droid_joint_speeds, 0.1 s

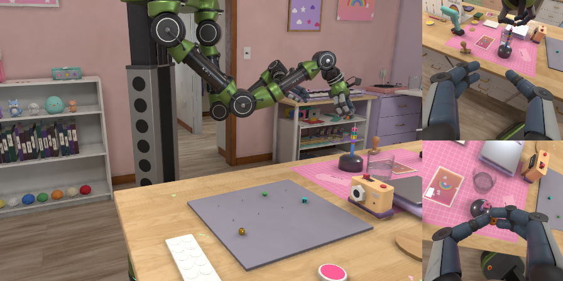R joints -21 39 84 -2 -88 123, 725 -66 195, 33 -48 -81, -46 -83 30, 2, tips 0 -11 130, 12 4 129, -12 12 131. L joints 13 2 130 71 -102 60, 538 137 226, 75 -43 -50, -50 -87 0, 44, tips 0 31 145, 12 -30 146, -12 -30 146. Torso joints 551. Base. Camera 635 -1369 467, -31 91 -28, 95 32 -2

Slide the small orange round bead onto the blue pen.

[0.03, 0.03, -0.06, 0.02, 0.03, -0.03, 1.00, 0.000, 0.000, 0.000, 0.000, 0.000, 0.000, 0.000, 0.000, 0.000, 0.00, 0.00, 0.00, 0.00, 0.00, 0.00, 0.65, 0.000, 0.000, 0.000, 0.000, 0.000, 0.000, 0.000, 0.000, 0.000, 0.000, 0.000, 0.000, 0.00]
